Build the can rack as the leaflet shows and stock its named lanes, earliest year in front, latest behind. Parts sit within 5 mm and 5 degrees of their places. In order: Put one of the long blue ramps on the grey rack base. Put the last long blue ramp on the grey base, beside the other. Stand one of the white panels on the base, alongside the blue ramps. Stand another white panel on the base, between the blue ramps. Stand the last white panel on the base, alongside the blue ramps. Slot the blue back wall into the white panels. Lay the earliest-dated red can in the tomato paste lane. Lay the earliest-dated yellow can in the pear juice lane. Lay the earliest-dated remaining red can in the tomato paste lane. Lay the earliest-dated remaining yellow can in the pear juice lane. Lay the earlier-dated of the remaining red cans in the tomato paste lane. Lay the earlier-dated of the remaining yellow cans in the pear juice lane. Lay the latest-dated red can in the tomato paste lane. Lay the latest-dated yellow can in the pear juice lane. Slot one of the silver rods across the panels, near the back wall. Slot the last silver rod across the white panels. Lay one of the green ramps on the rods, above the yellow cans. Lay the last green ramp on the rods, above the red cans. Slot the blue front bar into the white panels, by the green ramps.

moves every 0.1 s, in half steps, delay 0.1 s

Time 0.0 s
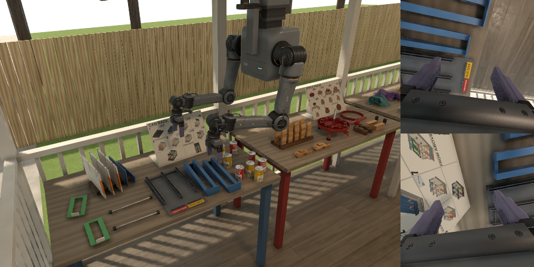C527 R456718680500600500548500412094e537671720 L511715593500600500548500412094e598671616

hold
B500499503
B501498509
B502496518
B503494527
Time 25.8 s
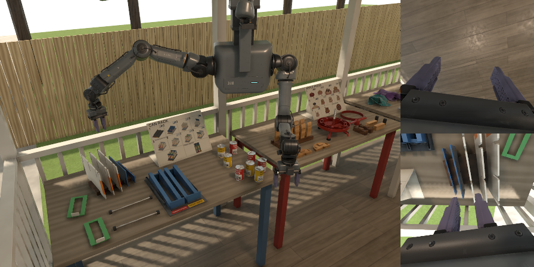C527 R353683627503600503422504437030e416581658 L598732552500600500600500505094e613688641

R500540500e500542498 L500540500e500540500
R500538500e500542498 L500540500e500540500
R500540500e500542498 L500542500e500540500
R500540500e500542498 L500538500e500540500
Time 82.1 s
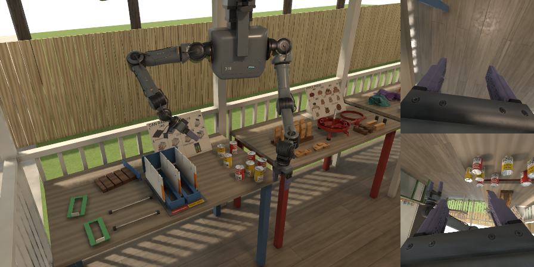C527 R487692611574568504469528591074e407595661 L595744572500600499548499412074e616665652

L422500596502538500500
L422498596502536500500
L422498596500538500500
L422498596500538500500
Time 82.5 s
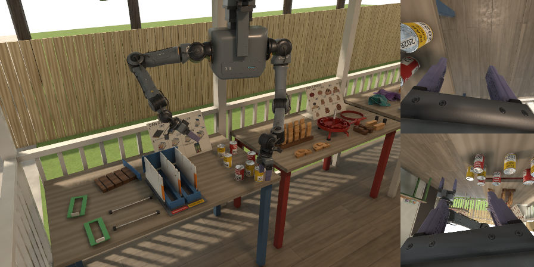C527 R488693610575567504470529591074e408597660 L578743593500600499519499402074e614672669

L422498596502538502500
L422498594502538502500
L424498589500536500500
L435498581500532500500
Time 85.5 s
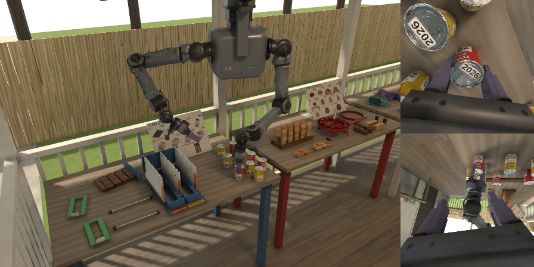C527 R489694610575567504470529591074e408598660 L549755628498600499472499404054e618673676

R518516501500502498500 L461446487489502515500
R516514501 L447434482483504521500
R514512501 L434422478478506526500
R508508499 L426414475476506530500
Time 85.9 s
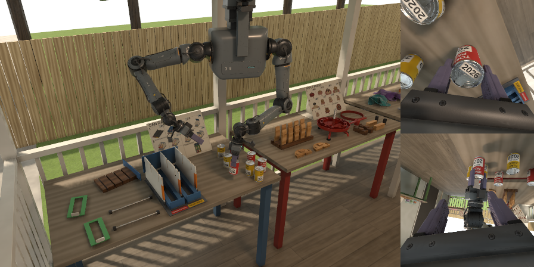C527 R493697611575566503471529591074e409602659 L540742625485598489471485406054e620673678

L424408473476506532500
L422406475476506532500
R500500500 L424406477476506530500
L428408477476506530500
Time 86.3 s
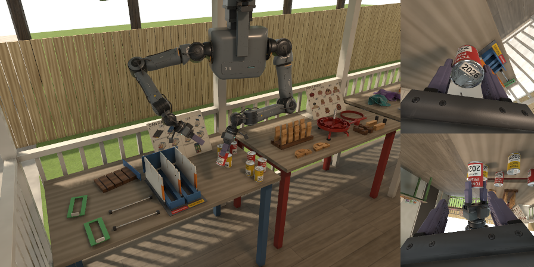C527 R494698610575566503471529591074e409603659 L523722619462589473473461412054e624672672

L430414477478506530500
L443426482480506525500
L453440487483504519500
L469458490489502513500
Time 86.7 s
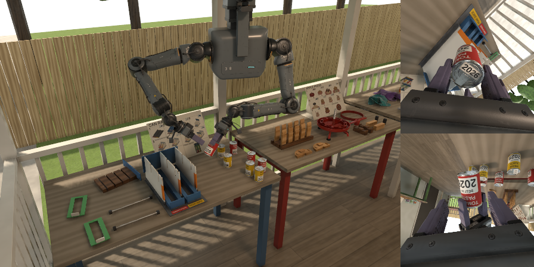C527 R494698610575566503471529591074e409603659 L509704615445574462479443421054e625669663

L479472493493502509500
L490486497
hold
L500498500500500502500
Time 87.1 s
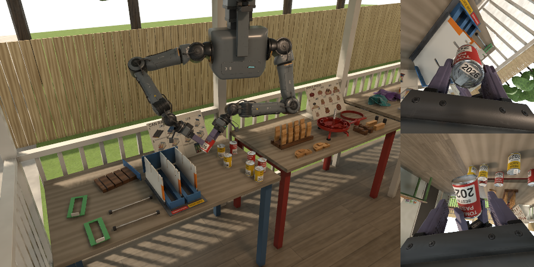C527 R494698610575566503471529591074e409603659 L505699614441569459481439423054e624668660

hold
hold
R512508501 L500500500
R526520500
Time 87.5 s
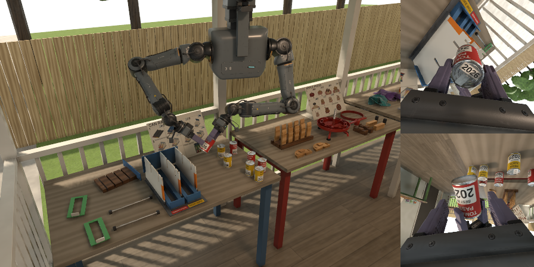C527 R494698610575566503471529591074e409603659 L505699614440569459482439423054e625668661

R534528502
R536530502
R530528502
R524522502500502500468
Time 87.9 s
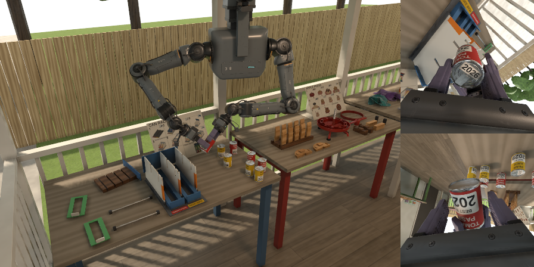C527 R501704611575566503471529591074e411610656 L505699614440569459481439423054e625668661

R514512501
hold
hold
hold
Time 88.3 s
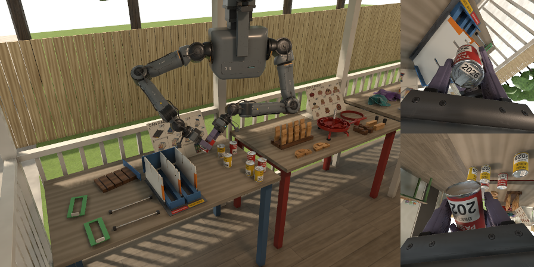C527 R504706611575566502472529591055e412614655 L505699614440569459481439423054e625668661

hold
L500500500500500500521
hold
hold
hold
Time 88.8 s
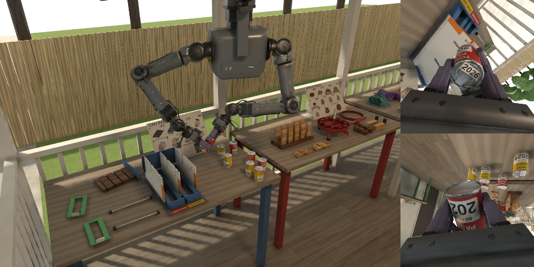C527 R504706611575566502472529591053e412614655 L505699614440569459481439423055e625668661

hold
hold
L502498500
L508490505
R498500498 L517484511
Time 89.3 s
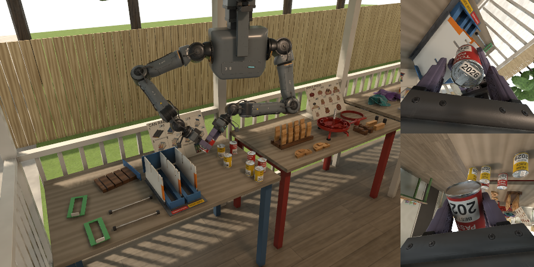C527 R504706611575566502472529591053e412614655 L505699614440569459481439423075e625668661

R489506491500500502500 L531488518502500496500
R477514482501498508500 L544500521505500492500
R462516471499498516500 L556526522511500485500
R447514458498498524500 L566552526515500479500
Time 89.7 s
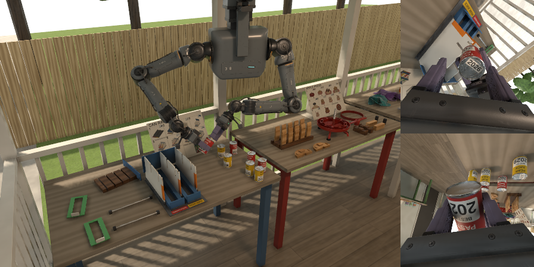C527 R501708609573568503470528591053e413615655 L512697617442571461480441422075e629668664

R428514445496496534500 L574568529518500475500
R411518430495496544500 L584576532520500471500
R398520421495496550500 L591580534520500469500
R396520419498494552500 L591580534520500469500
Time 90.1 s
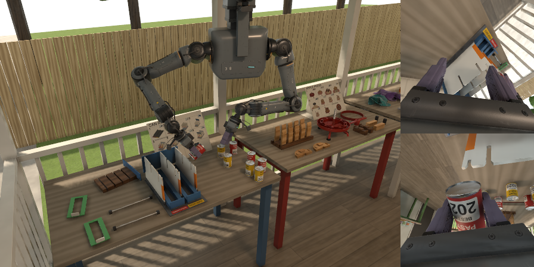C527 R486712597554584502462522590053e414615650 L528711624457585471470456415075e632671675

R396518421495494550500 L591578534522500470500
R401516425495494548500 L591578534522500470500
R415514436497496542500 L587576536522500470500
R434510446496498534500e527504456 L584572532520500471500
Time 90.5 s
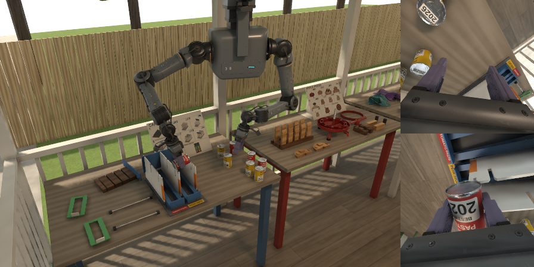C527 R463716580519598501452508587053e420618639 L548728631477596485462477410075e631673687

R453514465498498524500 L572562529516500475500
R473516480499498514500 L558550522513500479500
R489512493 L539538515509500485500
L519528507506500494500
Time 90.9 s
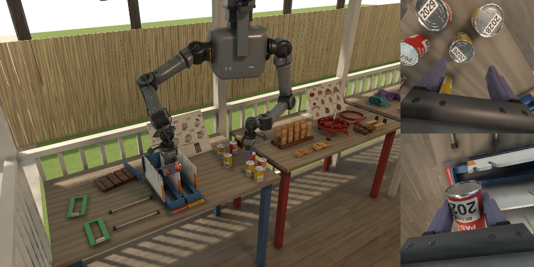C527 R452719572501600500450500587053e425620632 L565742637496600498459496409075e629673691

L506516502
L502506500500500498500
hold
hold
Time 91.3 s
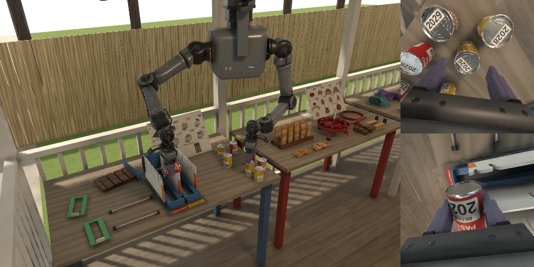C527 R452720571500600500450500587053e425620632 L567746639500600500459500409075e630673690

R500516500 L498510498
R500538498 L498520500500500502500
R500562498 L500526500
R502580500 L500528500
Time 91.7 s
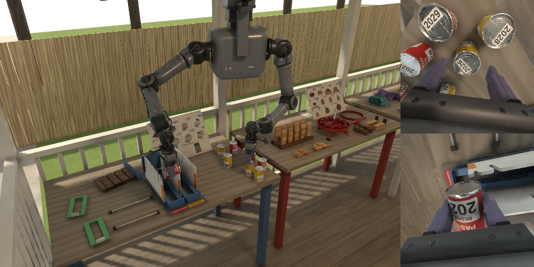C527 R452724571500600500450500587053e427622632 L567748639499600500459500409075e632672688

R500592500 L500530500
R500594500 L500528500
R500592500 L500524500
R500584498 L500520500
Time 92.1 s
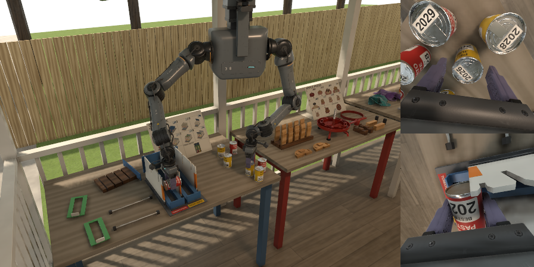C527 R452744571501600501450500587053e435632629 L567754638499600500459500409075e635671683

R500562500 L500510500
R500538500
R498524498 L498500500
R498516500500500500510 L498500500500500500468
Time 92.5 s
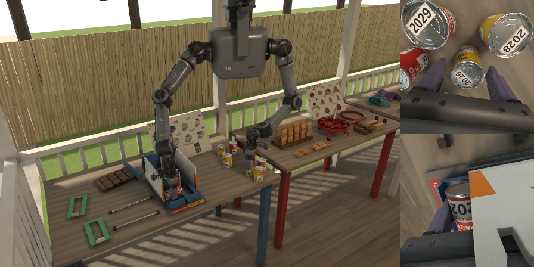C527 R452758571500600500450500587053e444639626 L567757639499600500459500409075e635671681

R500508500500500500509
hold
hold
hold
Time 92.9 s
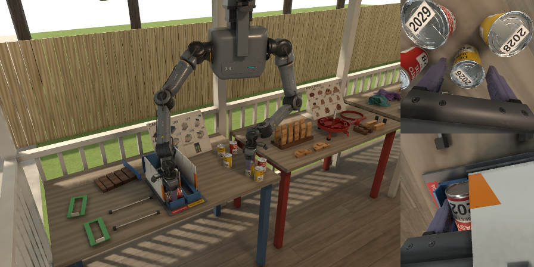C527 R452760571500600500450500587053e446640626 L567757639499600500459500409075e635671681

hold
hold
hold
R500498500 L500498500
R500486500 L496488498
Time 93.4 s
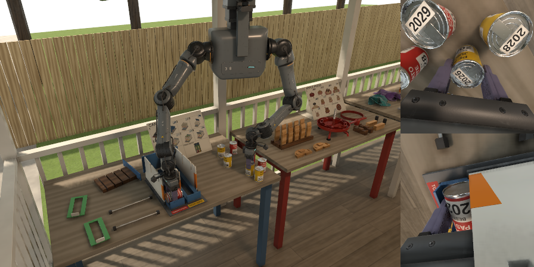C527 R452760571500600500450500587062e446640626 L567757639499600500459500409054e635671681

R500468500 L490474495498500502500
R498442500 L475464488495500508500
R498420500 L461458485491500513500
R500400498 L448452479489500515500
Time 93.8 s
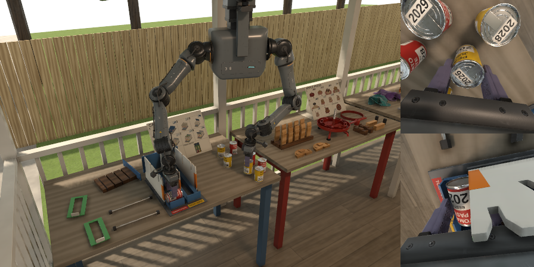C527 R452751571500600500450500587062e440637628 L563751637495600497459495409054e635671682

R502390500502500498512 L436444474487500519500
R506396506502502496500 L428438469486500523500
R515410517501502490500 L426434469484500523500
R535428538504502478500 L424432469484500523500
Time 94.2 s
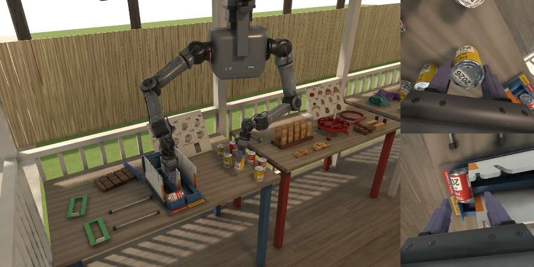C527 R453728572502600500451501587062e428626632 L549739631480597487461480410054e634671681

R552444559506502466500 L422432469484500523500
R569448571505504456500 L422430469484500525500e492498474
R576444579505504452500 L424430469484500525500e490496473
R578440581505504450500 L424430469484500523500e490494465
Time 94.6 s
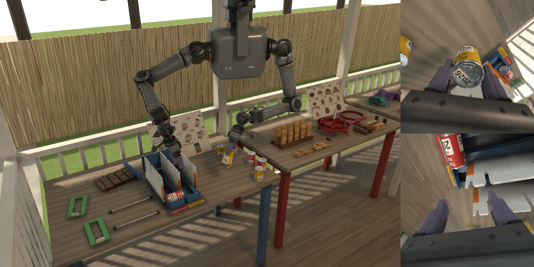C527 R466714585529596502454512588074e418617642 L532723624463590475467463413054e633671675

R578438579504504448500 L424430469484500523500e487494461
R573440575505504450500 L428434471484500523500e486494465
R569444571505504454500 L434438474485500521500
R560456558503504462500 L444446478487500519500
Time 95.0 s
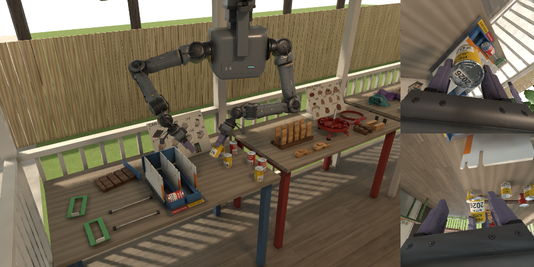C527 R482701602561579503464524590074e410606655 L515709618449578465474447419054e629670667

R549472545504504470500 L455456481489500515500
R542492527503502480500 L467468486491500511500
R531510512 L477478490495500508500
R518510505500500496500 L490488495
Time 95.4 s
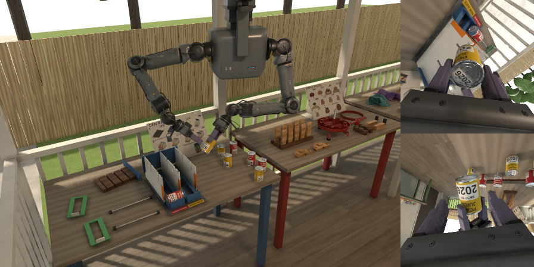C527 R492697610574567503470529591074e408601659 L506700614441570460480439423054e625668662

hold
L500498500
R500500498
R502502498
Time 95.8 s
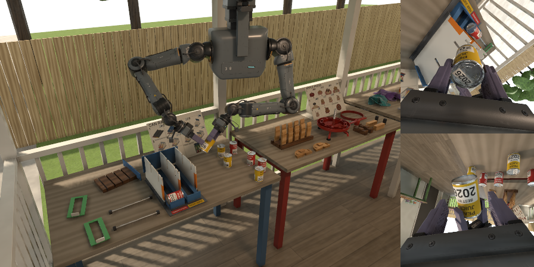C527 R494698611575566503471529591074e409603659 L505699614440569460481439423054e624668661

R512510501
R524520502
R532528504502502500500
R536532502
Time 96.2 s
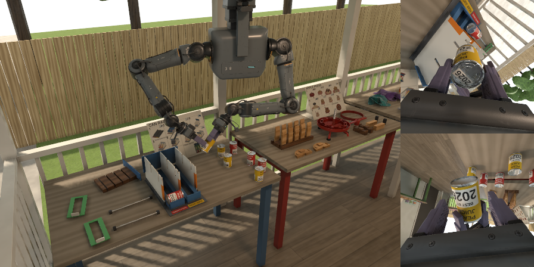C527 R497701611575566503471529591074e410606658 L505699614440569460481439423054e624668661

R532528502
R524520500498500500468e509520487
R512510501
R504504498500500500500
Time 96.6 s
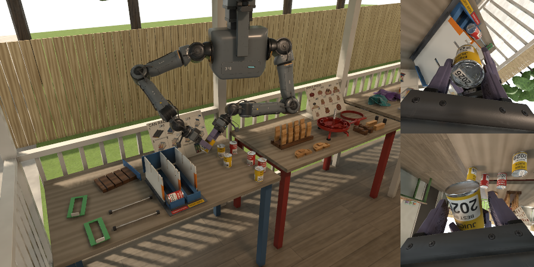C527 R504706611575566503471529591074e412613655 L505699614440569460481439423054e624668661

hold
R498500500
hold
L500500500498498500521
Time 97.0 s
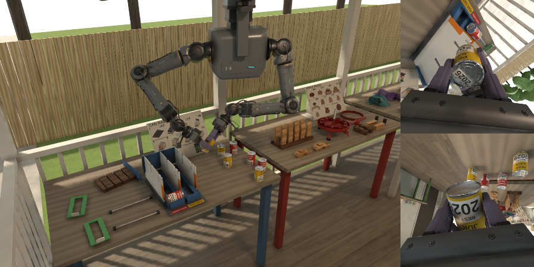C527 R504706611575566503471529591053e412613655 L505699614440569460481439423054e624668661

hold
L502500500500500500500
hold
L500500500
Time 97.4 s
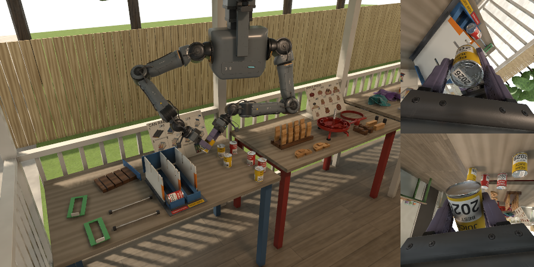C527 R504707611575566503471529591053e412613655 L505699614440569459481439423072e624668661

hold
L500498500
L509488507
L521480517
R494506494500500502500 L530490534504500496500
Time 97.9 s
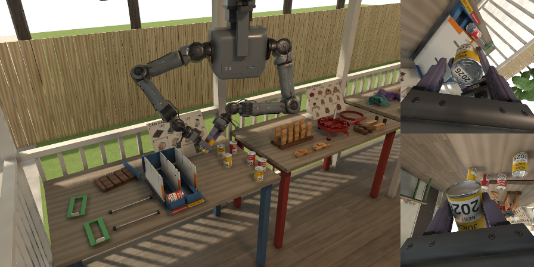C527 R504706611575566503471529591053e412613655 L506697615440569459481438423075e625668661

R483514487498500506500 L536506552505500492500
R474516478499498514500 L537528576509500485500
R470514470498496524500 L541550595515500479500
R459516461496496536500 L543560605516500477500
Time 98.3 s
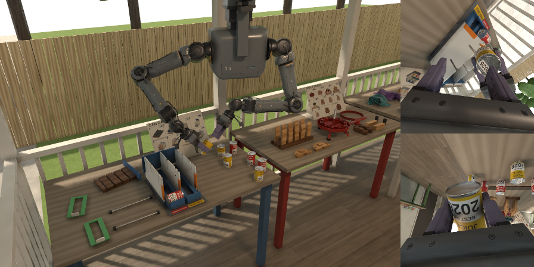C527 R499709607569572503468527591053e413614654 L515701629447576464476445420075e631669666

R451518453497496544500 L545562607516500477500
R444518446495496548500 L547564607516500477500
R440518444496494552500 L545562607516500477500
R440518444496494552500 L546562611516500475500
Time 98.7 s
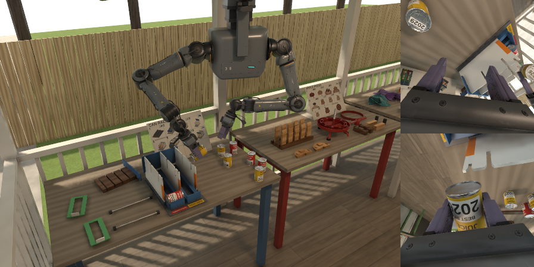C527 R488714597542591502458517589053e416617647 L525715652461588474468460414075e636668669

R444516446495496548500 L548560611516500475500
R451512455497496542500 L546558609516500477500
R462510467496496534500 L546560609518500477500
R474514478498498522500 L546560609518502477500
